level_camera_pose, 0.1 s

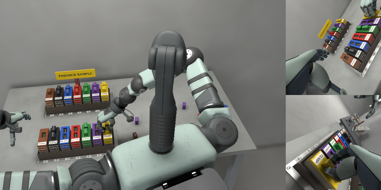R -163 921 864, -4 100 4, -98 -3 -18, 9, tips 12 26 104, 19 48 104, 5 47 104, -9 37 47. L -459 798 736, 0 100 1, -11 1 -99, 81, tips 13 27 93, 18 -105 93, 4 -106 95, -11 -106 91. Base. Camera 1873, 0 64 77, 100 0 0
R459730466496600504402497482009t500500500i500500500m500500500r500500500 L385700434500600501489501401081t500500500i500500500m500500500r500500500 B500500500

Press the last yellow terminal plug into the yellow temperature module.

R460732466498600503402498482000t503526489i498488495m499488494 L385700434500600500489500401081t500500499i500499500
